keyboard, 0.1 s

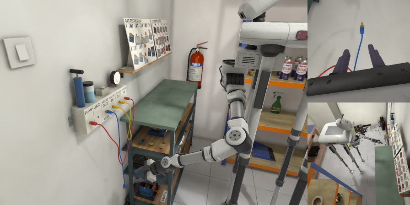R -86 803 868, -77 59 23, 2 39 -92, 46. Base. Camera 1392, 0 38 93, 100 -1 0

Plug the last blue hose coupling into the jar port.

> a3 f14 w1 i1 e4 j2
